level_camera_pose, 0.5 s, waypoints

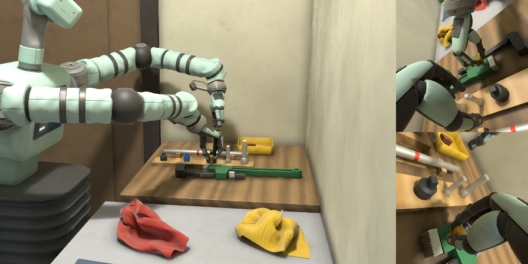R 42 439 1488, 4 100 -1, 88 -4 47, 6, tips 13 29 104, 20 47 105, 4 49 104. L 65 366 1616, 0 100 0, -22 0 98, 26, tips 12 -13 104, 13 -66 106, 5 -37 62. Base. Camera 496, 0 23 97, 100 0 0
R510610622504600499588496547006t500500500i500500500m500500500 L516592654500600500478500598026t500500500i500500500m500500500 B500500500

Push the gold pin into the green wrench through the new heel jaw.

R510611622504600500588496547000t500512497i499495498m500492497
